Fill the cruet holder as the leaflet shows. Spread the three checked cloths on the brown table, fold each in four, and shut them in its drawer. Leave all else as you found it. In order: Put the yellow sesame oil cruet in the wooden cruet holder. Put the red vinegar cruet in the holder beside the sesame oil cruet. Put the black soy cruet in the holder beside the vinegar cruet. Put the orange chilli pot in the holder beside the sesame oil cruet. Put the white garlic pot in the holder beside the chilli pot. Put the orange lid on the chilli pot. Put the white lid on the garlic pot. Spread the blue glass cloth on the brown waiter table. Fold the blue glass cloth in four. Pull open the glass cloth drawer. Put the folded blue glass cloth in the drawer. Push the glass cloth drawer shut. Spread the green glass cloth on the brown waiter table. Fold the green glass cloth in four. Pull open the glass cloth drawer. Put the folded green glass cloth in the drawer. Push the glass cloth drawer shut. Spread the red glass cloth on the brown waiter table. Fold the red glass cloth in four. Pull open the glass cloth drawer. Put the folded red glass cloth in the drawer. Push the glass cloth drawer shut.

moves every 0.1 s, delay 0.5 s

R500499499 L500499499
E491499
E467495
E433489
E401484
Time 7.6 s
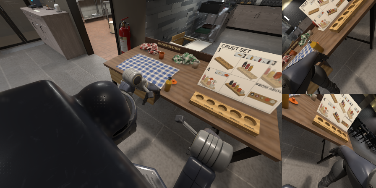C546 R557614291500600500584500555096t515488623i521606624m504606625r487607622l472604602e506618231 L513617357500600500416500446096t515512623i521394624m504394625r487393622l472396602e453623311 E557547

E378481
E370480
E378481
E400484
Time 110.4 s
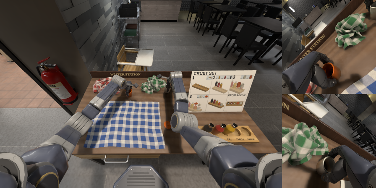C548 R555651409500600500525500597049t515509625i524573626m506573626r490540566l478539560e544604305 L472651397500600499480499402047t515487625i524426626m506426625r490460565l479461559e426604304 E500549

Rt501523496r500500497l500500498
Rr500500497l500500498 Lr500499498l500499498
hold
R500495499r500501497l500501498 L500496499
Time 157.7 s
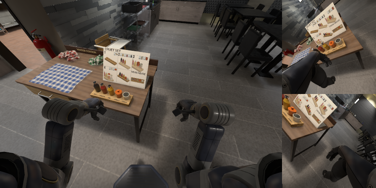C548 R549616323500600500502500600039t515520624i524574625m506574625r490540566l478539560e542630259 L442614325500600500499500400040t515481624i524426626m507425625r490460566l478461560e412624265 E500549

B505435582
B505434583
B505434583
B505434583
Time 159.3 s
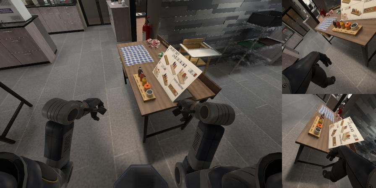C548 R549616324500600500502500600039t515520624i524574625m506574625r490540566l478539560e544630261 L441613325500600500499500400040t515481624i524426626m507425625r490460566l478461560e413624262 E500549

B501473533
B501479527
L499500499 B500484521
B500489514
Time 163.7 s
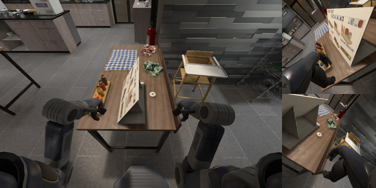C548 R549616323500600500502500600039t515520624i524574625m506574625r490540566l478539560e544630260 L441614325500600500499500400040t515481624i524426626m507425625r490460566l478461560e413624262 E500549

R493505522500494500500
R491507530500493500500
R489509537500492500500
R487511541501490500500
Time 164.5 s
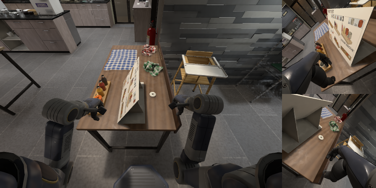C548 R545619335500600499492501600040t515520624i524574625m506574625r490540566l478539560e543629265 L441614325500600500499500400040t515481624i524426626m507425625r490460566l478461560e414624262 E500549

R485515540501492500500
R485516539501494500500
R484518539501496501500
R484519539501496501500
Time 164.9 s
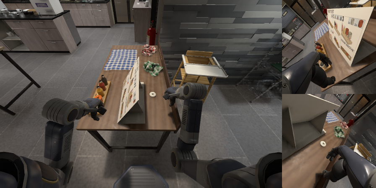C548 R539624354500600499477501597040t515520624i524574625m506574625r490540566l478539560e542627274 L441614324500600500499500400040t515481624i524426626m507425625r490460566l478461560e414624262 E500549

R483519538501495500500
R484519536501495500500
R486517532501496500500
R488514527501497500500
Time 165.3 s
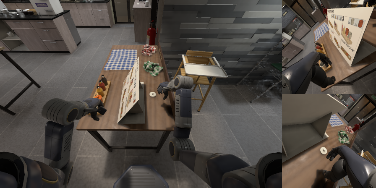C548 R533631372500600499467501594040t515520624i524574625m506574625r490540566l478539560e540622283 L441614324500600500499500400040t515481624i524426626m507425625r490460566l478461560e414624262 E500549

R492510519501498500500
R495506511
R498502504
hold
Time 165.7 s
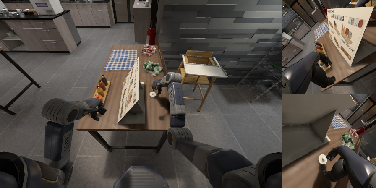C548 R526640389500600499460501592040t515520624i524574625m506574625r490540566l478539560e539616293 L441614324500600500499500400040t515481624i524426626m507425625r490460566l478461560e414624262 E500549

hold
hold
R500501500501499500500
R500503500
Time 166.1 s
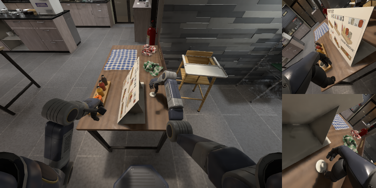C548 R522644396500600499457501590040t515520624i524574625m506574625r490540566l478539560e539610299 L441614324500600500499500400040t515481624i524426626m507425625r490460566l478461560e414624261 E500549

R501505500
R501505500
R500505500
R500505500
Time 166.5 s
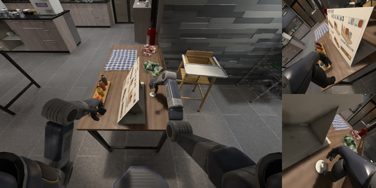C548 R522644397500600499458501591040t515520624i524574625m506574625r490540566l478539560e538610299 L441613324500600500499500400040t515481624i524426626m507425625r490460566l478461560e414624262 E500549

R500505500
R500504500
R501504500
R501505499
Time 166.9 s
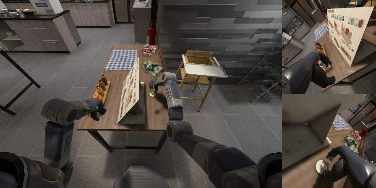C548 R522647397500600500457500590040t515520624i524574625m506574625r490540566l478539560e539610299 L441614324500600500499500400040t515481624i524426626m507425625r490460566l478461560e414624262 E500549

R500505499
R500505499
R500504500
R501505499
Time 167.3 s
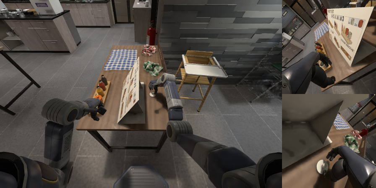C548 R522649398500600500457500590040t515520624i524574625m506574625r490540566l478539560e539610299 L441614324500600500499500400040t515481624i524426626m507425625r490460566l478461560e414624262 E500549

R501505499
R500505499
R500504499
R500503499
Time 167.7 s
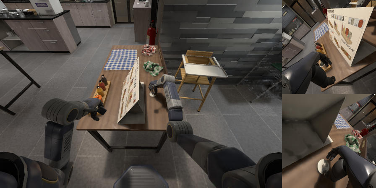C548 R522651398500600500457500590040t515520624i524574625m506574625r490540566l478539560e539611299 L441614324500600500499500400040t515481624i524426626m507425625r490460566l478461560e414624262 E500549

R501502499
hold
hold
R500499499t500502500i500498500m500497500
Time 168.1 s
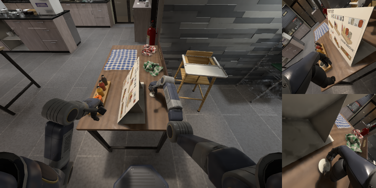C548 R522654398500600500457500590040t515520624i524574625m506574625r490540566l478539560e539611299 L441614324500600500499500400040t515481624i524426626m507425625r490460566l478461560e414624262 E500549

Rt500505500i500495500m500495500
Rm500495500
Rt500504500i500495500m500495500
Rt500503500i500495500m500495500
Rt500503500i500495500m500495500
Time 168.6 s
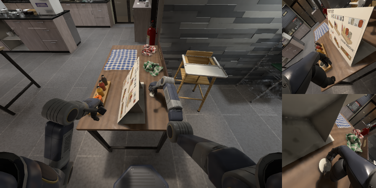C548 R522655398500600500457500590040t515520624i524574625m506574625r490540566l478539560e539611299 L441614324500600500499500400040t515481624i524426626m507425625r490460566l478461560e414624262 E500549

Rt500504500i500495500m500495500
Rt500504500i500495500m500495500
Rt500504500i500495500m500495500
Rt500504500i500495500m500495500
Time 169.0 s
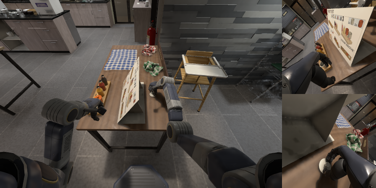C548 R522655398500600500457500590029t515525624i524569625m506568625r490540566l478539560e539611299 L441614324500600500499500400040t515481624i524426626m507425625r490460566l478461560e414624262 E500549

Rt500504500i500495500m500495500
Rt500504500i500494500m500495500
Rt500499500i500500499m500494500
Rt500505499i499497499m500498499
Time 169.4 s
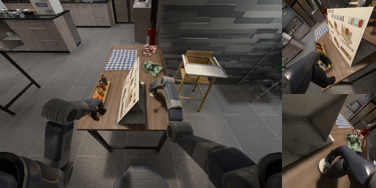C548 R522655398500600500457500590017t515529624i524562625m506561625r490540566l478539560e539611299 L441614324500600500499500400040t515481624i524426626m507425625r490460566l478461560e414624262 E500549

Rt501512496i499495498m500498497r500500497l501501498
Rt501515495i499494498m500497497
Rt501512496r500500497l501500497
Rt501512497i498492498m500494498r500500497l500500498
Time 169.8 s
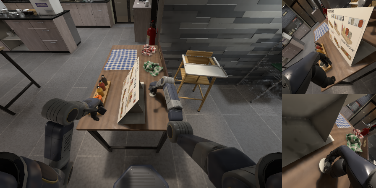C548 R522655398500600500457500590010t515531625i524557626m506555626r490540566l478539560e539611299 L441614324500600500499500400040t515481624i524426626m507425625r490460566l478461560e414624262 E500549

Rl500500498
Ri498492497r500500497l500500498
Rt501513496l501501498
Rm499495497r500501497l501501498
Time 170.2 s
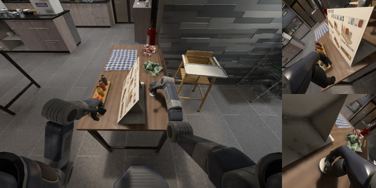C548 R522655398500600500457500590007t515534624i524557626m506555625r490540564l479540558e539611299 L441614324500600500499500400040t515481624i524426626m507425625r490460566l478461560e414624262 E500549

R500493499500500501500t502514495l500501498
R501485499r500501497l500500498
R501474498
R501466496i498492497r500501498l500501498
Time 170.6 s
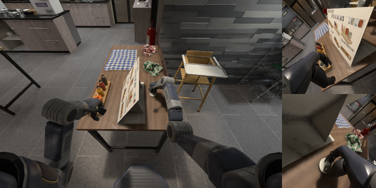C548 R522655398500600500457500590007t515533624i524557626m507554625r490540560l479540555e539611299 L441614324500600500499500400040t515481624i524426626m507425625r490460566l478461560e414624262 E500549

R504464489500501500500
R509467480500502500500e497506493
R514474469500504500500
R518481460500505500500
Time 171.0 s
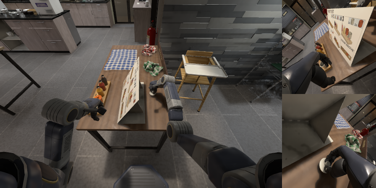C548 R522651398499600500457500590007t515534624i524557625m506554625r490541557l479541552e539611299 L441614324500600500499500400040t515481624i524426626m507425625r490460566l478461560e414624261 E500549

R520485455499505500500
R520486454499505500500
R520487454499506500500
R519488454499506500500
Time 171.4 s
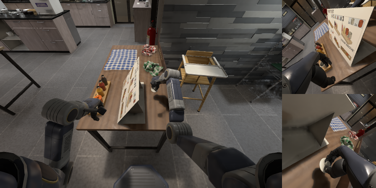C548 R524636392499600501459499591007t515534624i524557625m506554625r490542556l478542551e538612298 L441614324500600500499500400040t515481624i524426626m507425625r490460566l478461560e414624261 E500549

R518488453499507500500
R517489452499508500500
R516491451499510500500
R515491451499510500500
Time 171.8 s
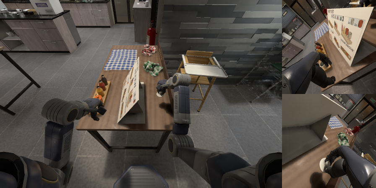C548 R532629373499600501466499594006t515534624i524557625m506554625r490542556l478542551e540620287 L441613324500600500499500400040t515481624i524426626m507425625r490460566l478461560e414624262 E500549

R515491451499510500500
R515492452499510500500
R513493456499509500500
R511494463499508500500
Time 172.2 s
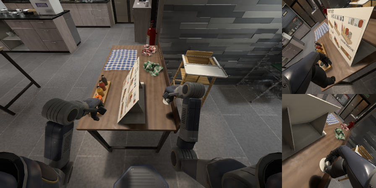C548 R540624352499600501478499597006t515534624i524557625m506554625r490542556l478542551e542626275 L441614324500600500499500400040t515481624i524426626m507425625r490460566l478461560e414624262 E500549

R509496473499506500500
R506497482499504500500
R503498490
hold
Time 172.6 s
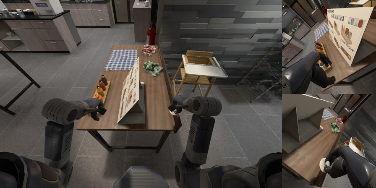C548 R545620334499600501491499600006t515534624i524557625m506554625r490542556l478542551e544630262 L441614325500600500499500400040t515481624i524426626m507425625r490460566l478461560e414624262 E500549

hold
hold
Rt500513496i498491497m500496498r499501500 B498505500
B493516499
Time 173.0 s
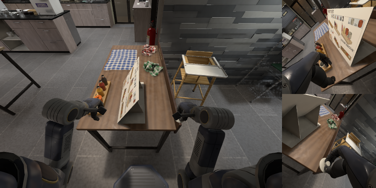C548 R549618321499600501501499600006t515534624i524557625m506554625r490542556l478542551e545631254 L441614325500600500499500400040t515481624i524426626m507425625r490460566l478461560e414624262 E500549

B487529497
B482540497
B478549497
B476554496
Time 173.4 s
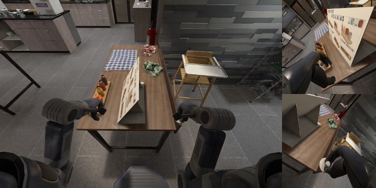C548 R549618321499600500501500600006t515534624i524557625m506554625r490542556l478542551e545631254 L441614325500600500499500400040t515481624i524426626m507425625r490460566l478461560e414624262 E500549

B476554495
B477551496
B479545497
B484536497
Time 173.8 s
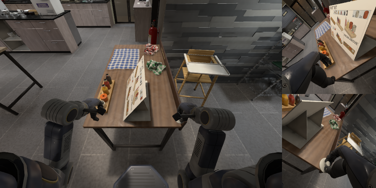C548 R548618321499600500500500600007t515534624i524557626m506554625r489543556l478542551e547631255 L441613324500600500499500400040t515481624i524426626m507425625r490460566l478461560e415624262 E500549

B489524498
B495511499
B499506500
B499512500
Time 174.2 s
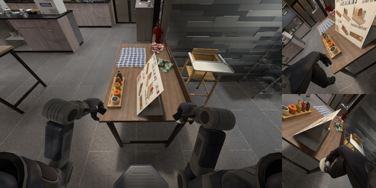C548 R549618321500600500500500600007t515534624i524557626m506554625r489543556l478542551e546631254 L442614325500600500499500400040t515481624i524426626m507425625r490460566l478461560e414624262 E500549

B498525500
B497537500
B496547500
B496554500
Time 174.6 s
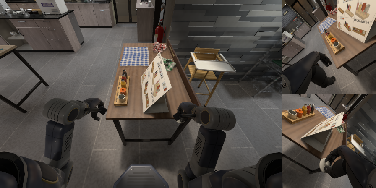C547 R550618321500600501500499600007t515534624i524557626m506554625r489543556l478542551e547631255 L442614325501600500499500400040t515481624i524426626m507425625r490460566l478461560e416624263 E500549

B496559500
B495560500
B495559500
B496556500
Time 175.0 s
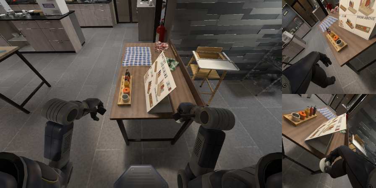C548 R548618321499600500500500600007t515534624i524557626m506554625r489543556l478542551e547631254 L440613324500600500499500400040t515481624i524426626m507425625r490460566l478461560e415624262 E500549

B496552500
B496544500
B497535500
B498524501
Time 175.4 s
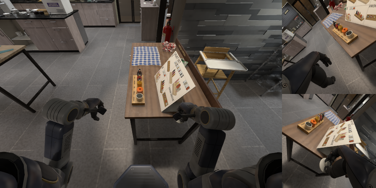C548 R549618321499600500500500600007t515534624i524557626m506554625r489543556l478542551e549631254 L442614325500600500499500400040t515481624i524426626m507425625r490460566l478461560e417624262 E500549

B499512500
B500504498
Rt502513496m500496499 B500504493
B500510487
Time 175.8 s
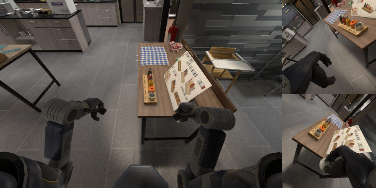C548 R549618321500600500500500600007t515534624i524557626m506554625r489543556l478542551e549631254 L442614325500600500499500400040t515481624i524426626m507425625r490460566l478461560e417624262 E500549

B501517479
B501523473
B501528466
B501533460
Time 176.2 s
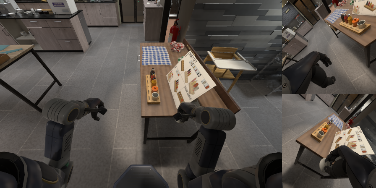C548 R549618321500600500501500600007t515534624i524557626m506554625r489543556l478542551e546631254 L442614325500600500499500400040t515481624i524426626m507425625r490460566l478461560e415624263 E500549

B501537454
B502541449
B502545444
B503549439
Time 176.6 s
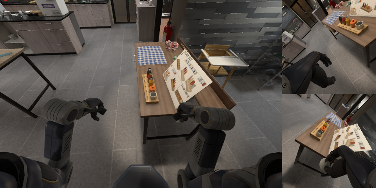C548 R549618321499600500500500600007t515534624i524557626m506554625r489543556l478542551e546631255 L441613325500600500499500400040t515481624i524426626m507425625r490460566l478461560e415624261 E500549

B503552434
B504556430
B504559427
B504561424
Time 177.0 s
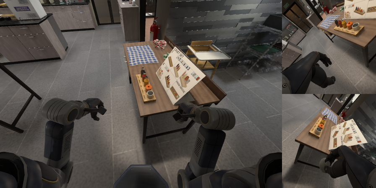C548 R548618321499600500500500600007t515534624i524557626m506554625r489543556l478542551e547631256 L441613325500600500499500400040t515481624i524426626m507425625r490460566l478461560e415624261 E500549

B505562421
B505564419
B505565418
B505566418
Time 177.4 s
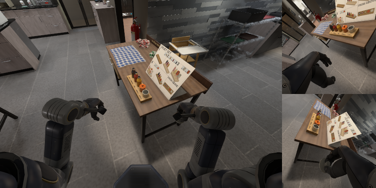C548 R549618321499600500500500600007t515534624i524557626m506554625r489543556l478542551e545631255 L441613325500600500499500400040t515481624i524426626m507425625r490460566l478461560e413624262 E500549

B505566418
B505566418
B505565418
B505564420
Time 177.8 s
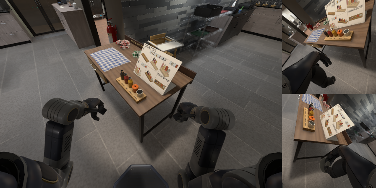C548 R549618321499600500500500600007t515534624i524557626m506554625r489543556l478542551e548631256 L441613325500600500499500400040t515481624i524426626m507425625r490460566l478461560e416624260 E500549

B504562422
B504560425
B504557428
B504555432
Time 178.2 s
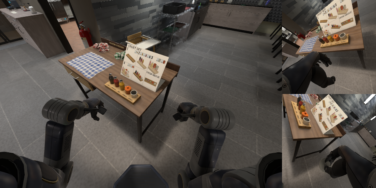C547 R549618321499600500500500600007t515534624i524557626m506554625r489543556l478542551e548631256 L441613325500600500499500400040t515481624i524426626m507425625r490460566l478461560e416624260 E500549

B503551436
B503548440
B502544445
B502539451
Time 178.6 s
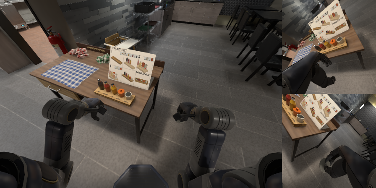C548 R549618321500600500500500600007t515534624i524557626m506554625r489543556l478542551e548631256 L442614325500600500499500400040t515481624i524426626m507425625r490460566l478461560e416624260 E500549

B501534457
B501530462
B501526468
B501520475
